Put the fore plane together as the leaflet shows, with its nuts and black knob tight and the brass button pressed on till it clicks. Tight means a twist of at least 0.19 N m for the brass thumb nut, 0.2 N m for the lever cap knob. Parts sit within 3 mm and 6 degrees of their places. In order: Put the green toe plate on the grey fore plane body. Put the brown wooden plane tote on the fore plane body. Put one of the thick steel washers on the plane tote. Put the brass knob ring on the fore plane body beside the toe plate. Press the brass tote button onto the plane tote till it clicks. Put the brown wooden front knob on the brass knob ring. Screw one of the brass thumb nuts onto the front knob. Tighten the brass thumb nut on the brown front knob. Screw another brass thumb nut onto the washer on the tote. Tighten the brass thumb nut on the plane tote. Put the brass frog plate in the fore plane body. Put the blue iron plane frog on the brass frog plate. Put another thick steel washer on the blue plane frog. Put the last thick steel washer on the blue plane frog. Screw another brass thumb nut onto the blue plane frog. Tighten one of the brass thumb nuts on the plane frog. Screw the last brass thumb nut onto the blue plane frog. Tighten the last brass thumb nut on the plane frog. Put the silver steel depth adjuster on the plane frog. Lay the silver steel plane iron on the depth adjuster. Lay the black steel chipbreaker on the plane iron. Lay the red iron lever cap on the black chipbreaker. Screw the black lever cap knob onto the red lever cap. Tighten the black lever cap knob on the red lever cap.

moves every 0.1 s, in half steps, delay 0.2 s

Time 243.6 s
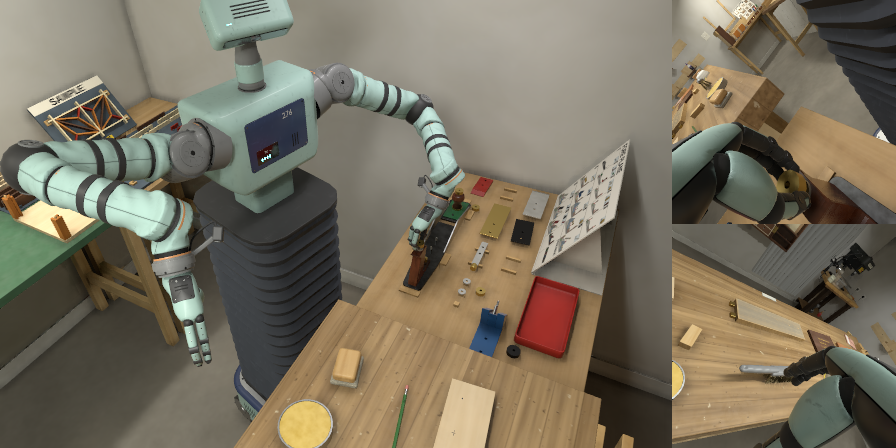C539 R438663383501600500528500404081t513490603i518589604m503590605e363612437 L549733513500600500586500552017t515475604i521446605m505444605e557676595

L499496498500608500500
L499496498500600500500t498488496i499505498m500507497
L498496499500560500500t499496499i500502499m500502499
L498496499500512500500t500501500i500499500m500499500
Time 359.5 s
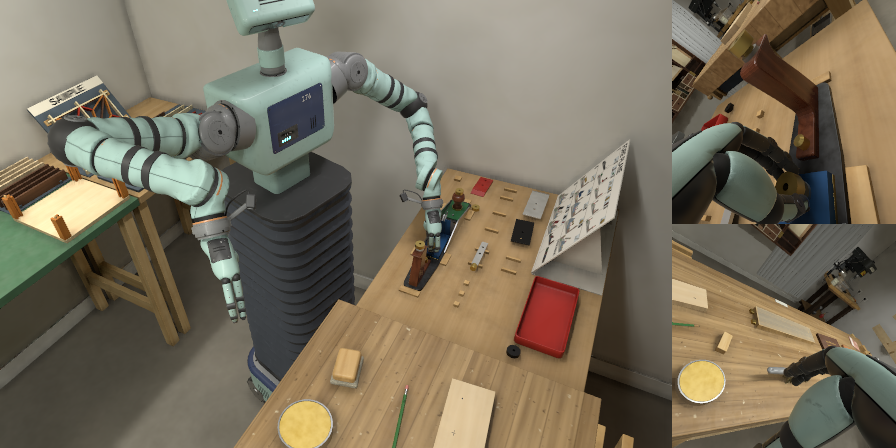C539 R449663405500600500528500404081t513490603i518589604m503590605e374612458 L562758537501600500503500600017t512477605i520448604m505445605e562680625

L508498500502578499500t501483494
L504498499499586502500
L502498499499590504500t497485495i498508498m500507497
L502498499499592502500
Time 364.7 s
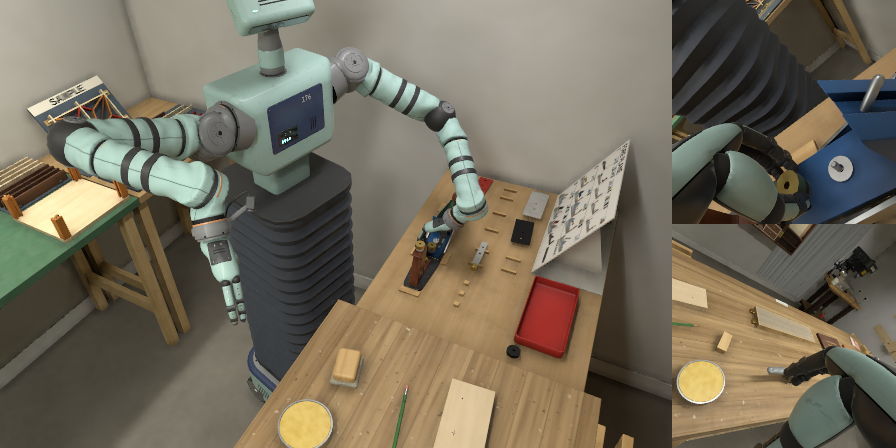C539 R449664404501600500528500404081t513490603i518589604m503590605e374612458 L563758538500600500597500477021t515478605i521444605m505443605e570676589

Lt499504500i500496500m500496500
Li500497500m500497500
hold
Li500499500e495510505
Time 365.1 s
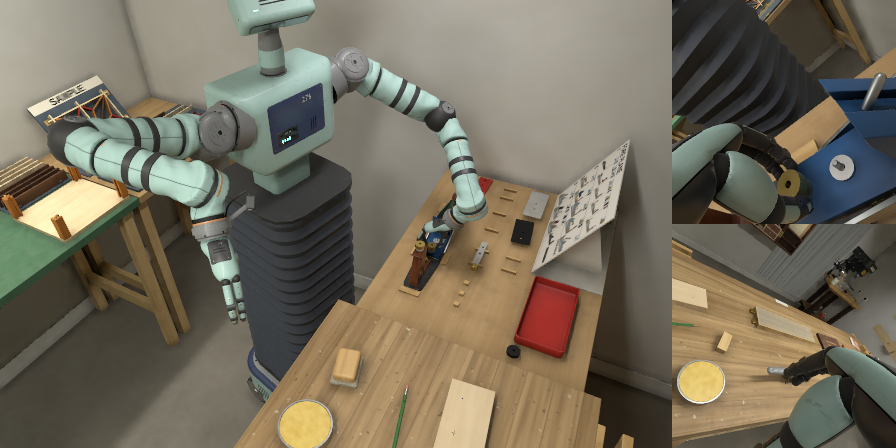C539 R449664404501600500528500404081t513490603i518589604m503590605e374612458 L563758537500600500597500477028t514481605i521441605m505440605e570676589

Lt499501500i500499500e487526511
L499498502e479538515
Li499499500m501500500e473542513
Le472540511
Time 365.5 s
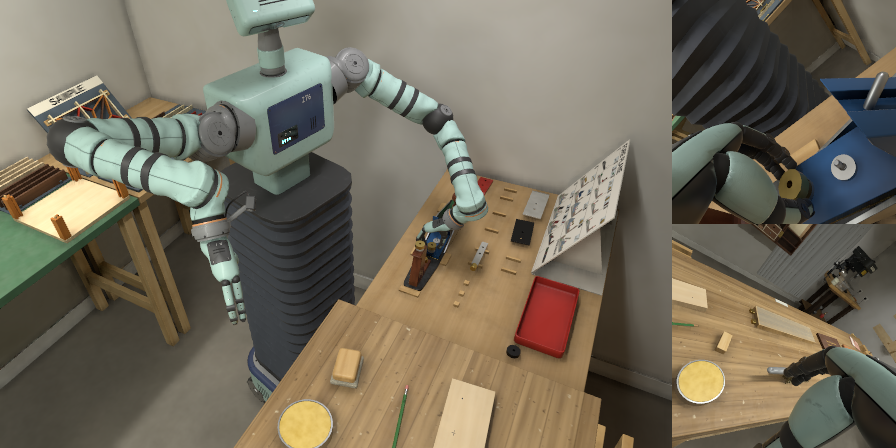C539 R449664404501600500528500404081t513490603i518589604m503590605e374612458 L563758537500600500597500477030t513482605i521440605m505439605e568681591

Le473536507
hold
hold
hold
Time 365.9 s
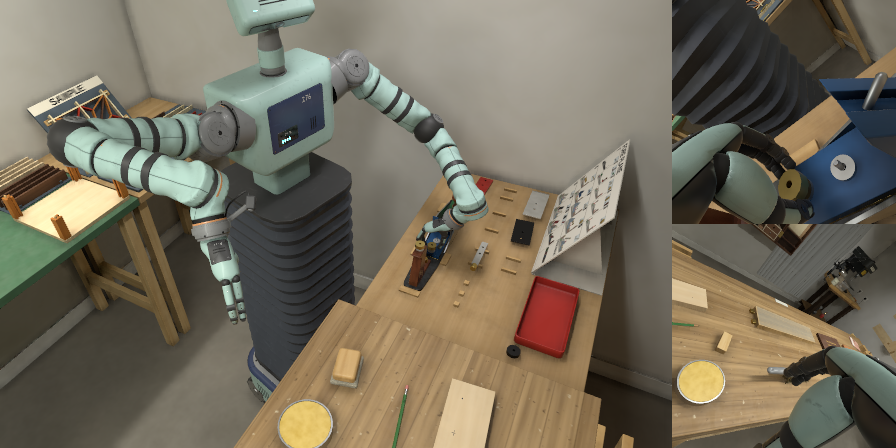C539 R449664404501600500528500404081t513490603i518589604m503590605e374612458 L563758537500600500597500477030t513482605i520439605m506439605e563688592

L501498502498496499500
L501496502498486499500
L499496504500452500500
L499498504500416500500
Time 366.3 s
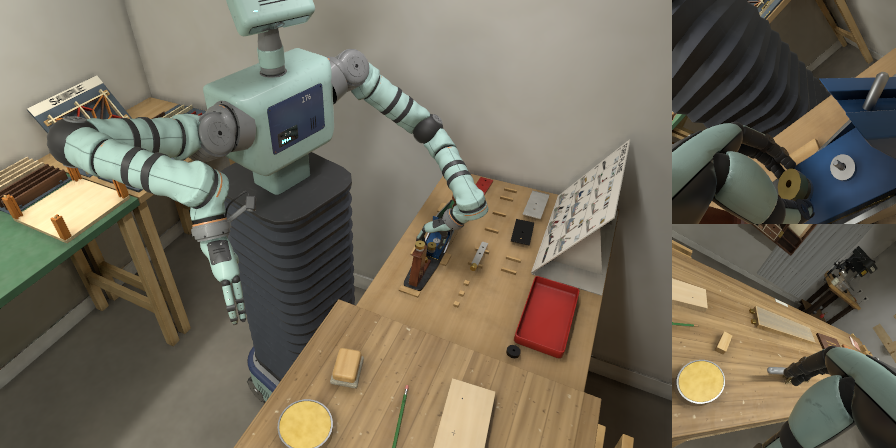C539 R449664404501600500528500404081t513490603i518589604m503590605e374612458 L563757537500600500599500487030t513482605i520439605m506439605e563688593

L499498504498398499500
L499498504498394501500
L501498504498394501500e463518587
L501498502498394499500
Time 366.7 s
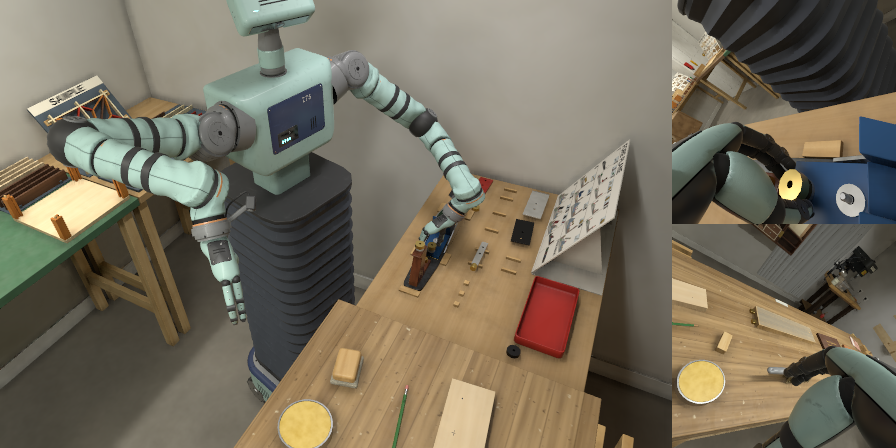C539 R449663404501600500528500404081t513490603i518589604m503590605e374612458 L563757537500600500586500550030t513482605i520439605m506439605e560691610

L499498502498394499500
L498498501498394499500e447522564
L496498501498394501500
L496498499496394499500e395564524
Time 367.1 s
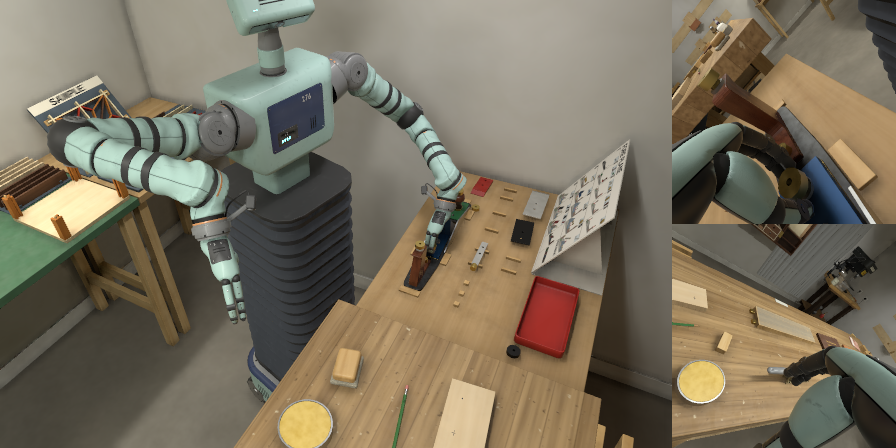C539 R449664404501600500528500404081t513490603i518589604m503590605e374612458 L563758537500600501523499597030t513482605i520439605m506439605e550694626

L499496498497394497500
L501496502499392498500
L501498502501392498500
L499498502501392498500t500497500i500502500m500502500e360554415
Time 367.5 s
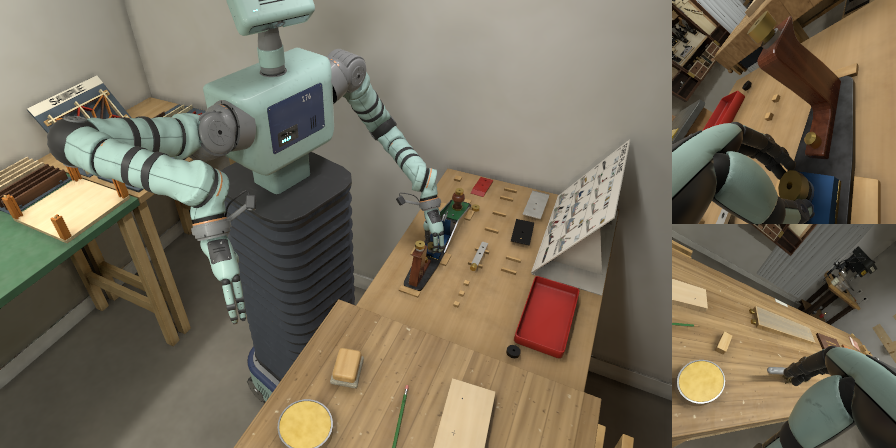C539 R449663404501600500528500404081t513490603i518589604m503590605e374612458 L563758537499600499446500584030t513482605i520439605m506439605e524709625

L498498501502392499500t500495500i500504500m500505500e408532416
L499498502502400499500e447516423
L502496501501436496500t500495500i500504500m500505500
L502496501501482496500t499500500i500504500m500505500
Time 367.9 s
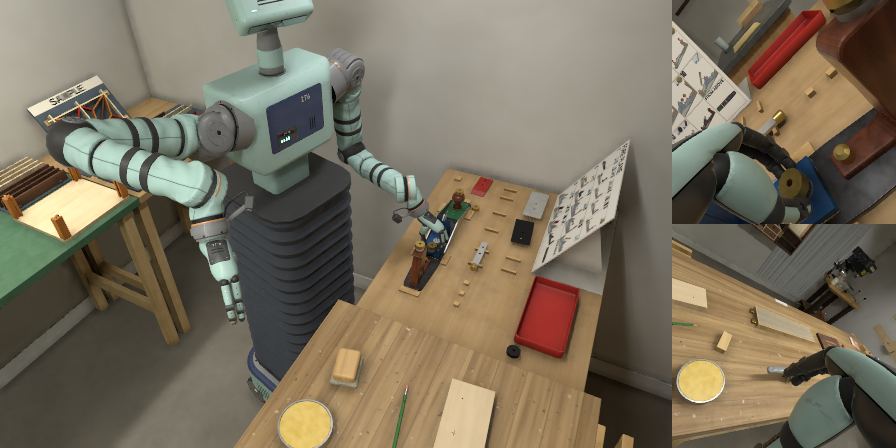C539 R448664404501600500528500404081t513490603i518589604m503590605e374612458 L563757537499600499401499516023t513479605i520443605m506443605e503717608

L502498501501540498500i500504500m500505500e543494547
L501500502500586500500i500504500m500499500
L499500504500604500500t500499499i500502500e628454605
L498498501499608502500t501491498m500504498
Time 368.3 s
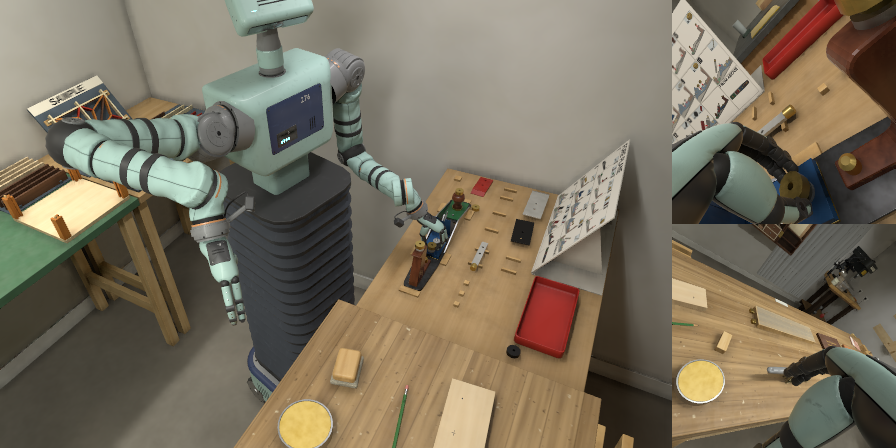C539 R449664404501600500528500404081t513490603i518589604m503590605e374612458 L563757537501600500409501542022t512480605i520445605m506446606e511716615

L498498501499610502500t502485496i499506498m499508497
L498498501499610502500t502481495i499509497m499511496
L498496501499608504500
L501496504501608504500t500483495e628392468
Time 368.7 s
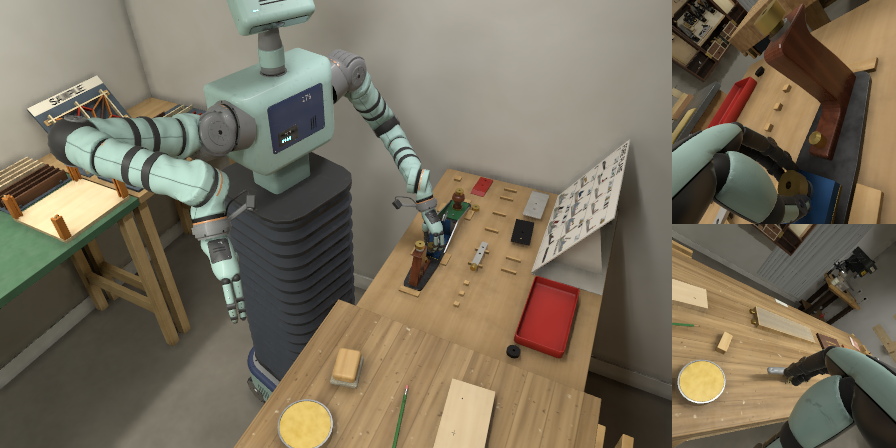C539 R449663404501600500528500404081t513490603i518589604m503590605e374612458 L563758537501600500470500595018t514477604i520447605m505446605e543698629

L507498506501606502500
L505496504500606500500i499506498
L504496501499608502500
L504496501499608504500t497485495m500511496
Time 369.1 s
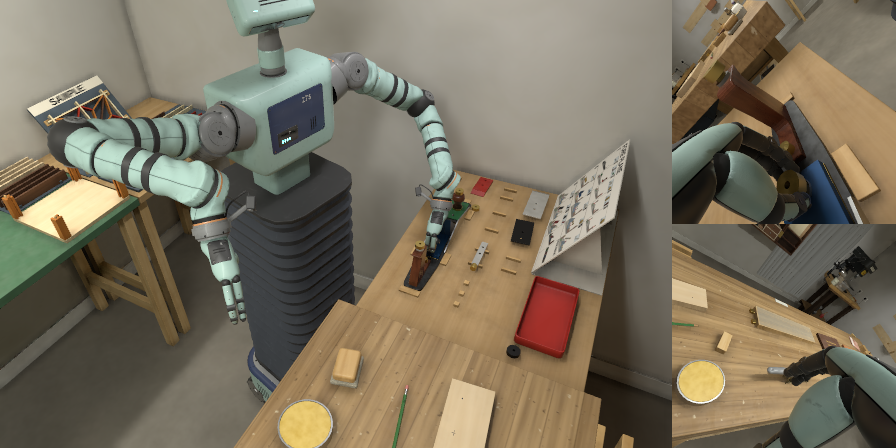C539 R449664404501600500528500404081t513490603i518589604m503590605e374612458 L563758537502600501548499587017t515476604i520446605m505445605e563682620

L502496501499608502500
L502496501500608500500
L501496498502608501500
L501496498502602499500t498489497i499505499m500509497
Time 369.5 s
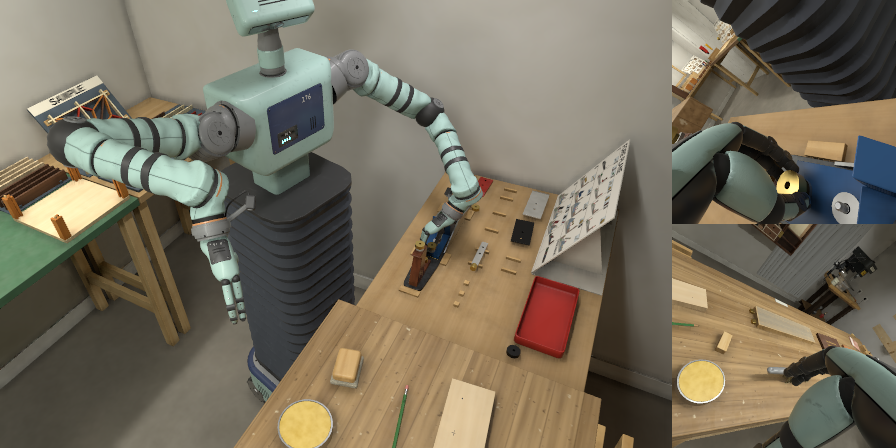C539 R449663404500600500528500404081t513490603i518589604m503590605e374612458 L563758538500600499597500524018t514476604i520446605m505445605e567683603

L500496500501562498500t500496499i500502500m500503499
L500496500500512500500t500501500i500499500m500499500
L498496499500456500500t500501500i500499500m500499500
L499498502500414500500t499502500i500498500m500498500
